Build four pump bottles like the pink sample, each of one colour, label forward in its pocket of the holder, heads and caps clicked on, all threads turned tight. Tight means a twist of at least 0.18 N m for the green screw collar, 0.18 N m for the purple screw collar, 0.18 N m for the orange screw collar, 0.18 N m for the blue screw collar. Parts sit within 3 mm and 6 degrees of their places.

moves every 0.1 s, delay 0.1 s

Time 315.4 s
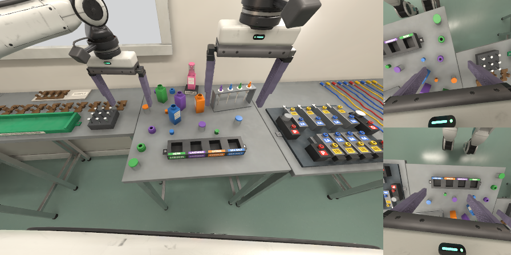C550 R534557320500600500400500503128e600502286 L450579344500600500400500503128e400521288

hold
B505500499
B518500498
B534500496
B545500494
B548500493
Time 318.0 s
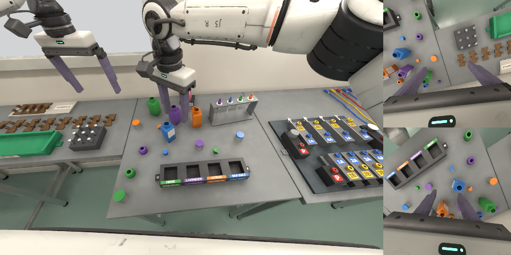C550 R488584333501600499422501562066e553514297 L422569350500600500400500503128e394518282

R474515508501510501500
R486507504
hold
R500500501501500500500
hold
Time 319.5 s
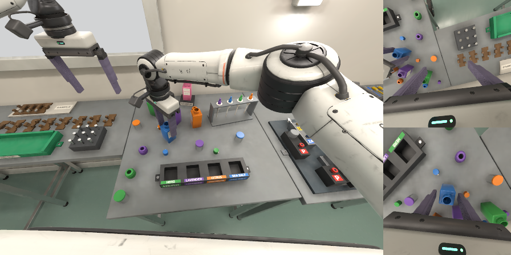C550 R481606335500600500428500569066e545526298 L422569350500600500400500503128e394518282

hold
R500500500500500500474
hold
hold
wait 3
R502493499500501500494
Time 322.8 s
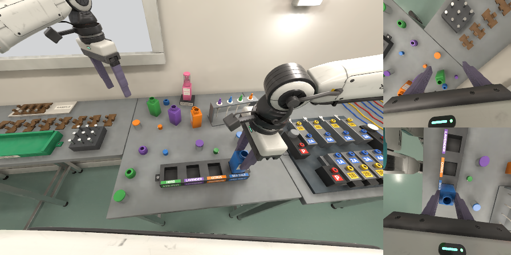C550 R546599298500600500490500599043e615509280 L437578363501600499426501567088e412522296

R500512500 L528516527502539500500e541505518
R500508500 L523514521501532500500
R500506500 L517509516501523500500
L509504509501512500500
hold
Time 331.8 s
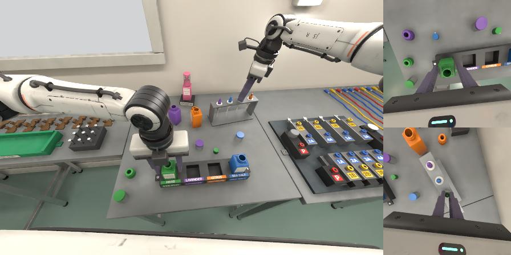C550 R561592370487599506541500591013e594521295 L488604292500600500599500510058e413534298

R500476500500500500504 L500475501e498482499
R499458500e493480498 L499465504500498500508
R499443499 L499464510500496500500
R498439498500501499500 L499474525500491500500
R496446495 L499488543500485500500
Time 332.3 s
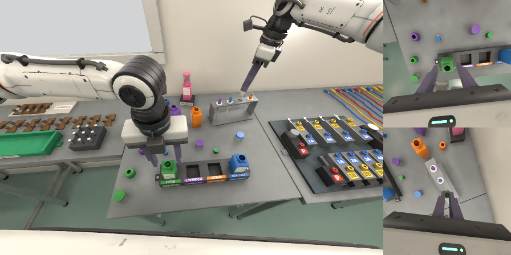C550 R560568370487599506541499591013e590510294 L487589298500600500598500517066e412525297

R488459488499502500500 L499496558500480500500
R476476476499505500500 L498500565500477500500
R466491464500507500500 L498500568500476500500
R459499456500508501500e520481483 L498500569501476500500e520499508
R455503452499509501500 L498501569501476500500e526497509
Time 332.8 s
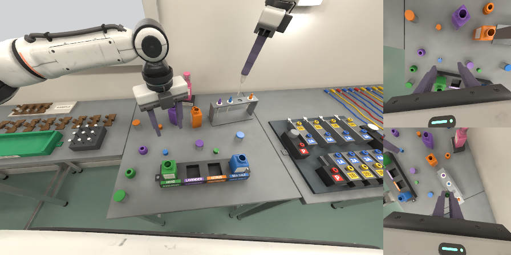C550 R549556358489599508549499587013e595499287 L486588328500600499585500552066e419526300

R454506451499510501500 L497501568502476500500
R453507451499510501500 L498501559502479501500
R453506451499509501500 L499501546502484501500
R453506451499509501500 L499501529502490500500
R453506451499509501500e479481496 L499501513
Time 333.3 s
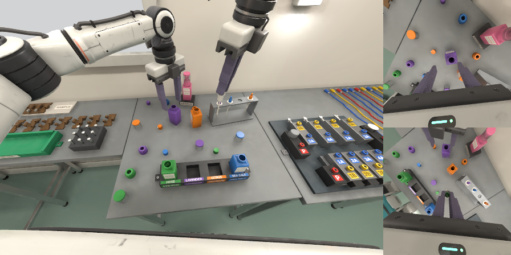C550 R524559331490599509563499577013e592491283 L485588359500600499560501580066e435526304

R453505452499509500500
R454505452500510500500
R455506452500510501500
R456506454499509501500
R462505460499508501500
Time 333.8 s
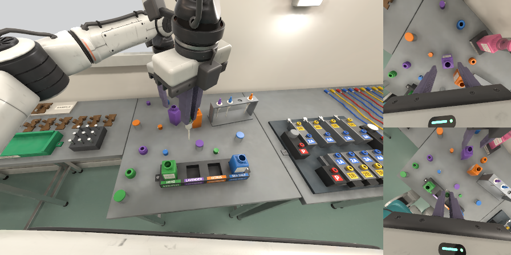C550 R499562304492599511576499565013e574481280 L485588360500600500559500581066e435526304

R470505469500506501500
R481503481500504501500
R492501492
hold
hold
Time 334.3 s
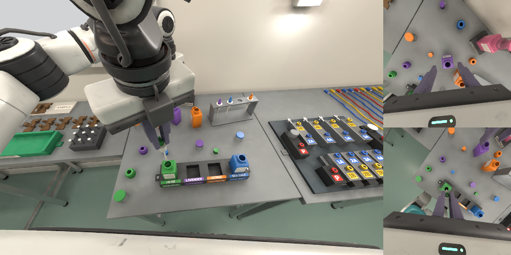C550 R488564292492599512581500558013e566478278 L485588360500600500559500581066e435526304

hold
R500506500 L502511501
R500513499 L503523502
R500519500e495503502 L502531501
R501524500e494504503 L501532500
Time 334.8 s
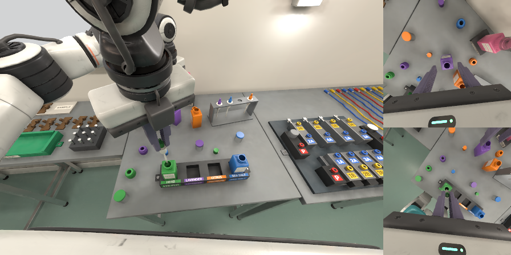C550 R488569292492599511581500558013e565479279 L486596361500600500559500581066e435531304

R500528500e493506505 L500527500
R500532500 L500520501500500500500
R500531500 L500511500
R500527500
R500523500 L500500500
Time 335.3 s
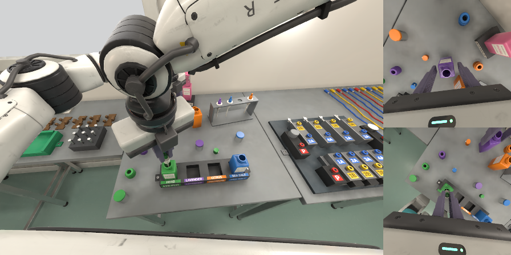C550 R488585292492599511581500558013e560483282 L486605361500600500559500581066e436535304

R500518500
R500513500
R500510500
R500506500
R500503500
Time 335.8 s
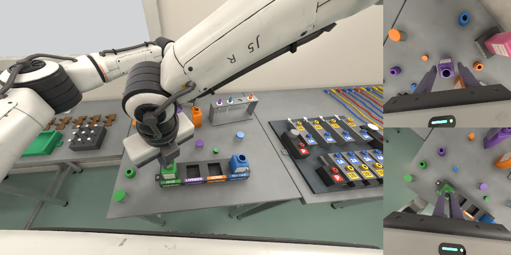C550 R488592292492599511581500558013e557486284 L486605361500600500559500581066e436535304

hold
hold
R500501500500500500515 L500500500500500500473
hold
hold
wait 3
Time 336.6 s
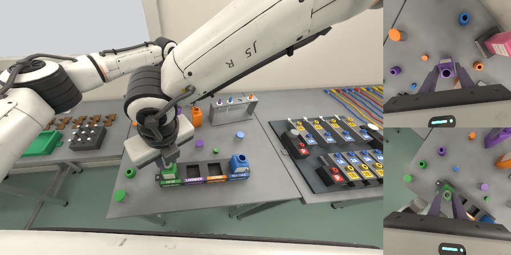C550 R488592292492599512581500558028e557486284 L486605361500600500559500581043e436535304

R501492500
R502477501 L500500500500500500495
R508471504499500500504
R517475509499501499500
R530484517499502499500
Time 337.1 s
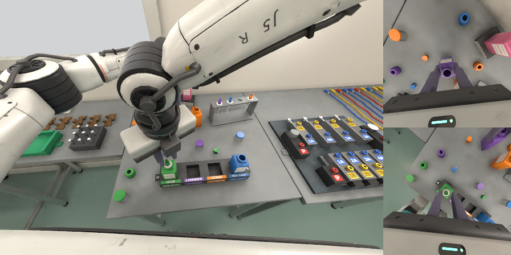C550 R490583293492599511581500558028e565483282 L486605361500600500559500581043e436535305

R545492526498503499500
R553498534498504498500
R554500539498505498500e541509498
R551500542498505498500e535511498 L501493498500498500500
R549499545498505498500e529513500 L502480494500494500500e497486500
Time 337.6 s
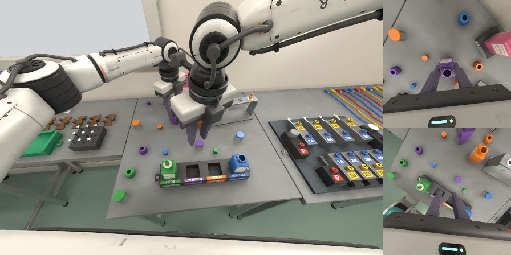C550 R518580313495600508586501551032e588487282 L486604360500600500558500582043e435535304

R546499548498506498500 L505472484500484500500
R542500551498506498500 L509474469499469500500
R537500553498505498500 L513479458499459500500
R532499554498505498500 L514481454499455500500e486487496
R526499554499505498500 L514482452499454500500e489486496
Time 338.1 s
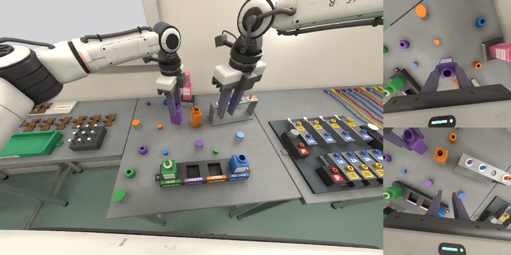C550 R539579338497600503590501543032e593497287 L491593346500600501512499599043e428527303

R520499552499504498500 L514483454499454500500e494488497
R515499549499504499500 L514484455498455500500e498489498
R510499543500503499500 L515483454498454499500e501485498
R506500535500502499500 L516482451499452499500e503476496
R502500521 L516484449499451500500e506476496
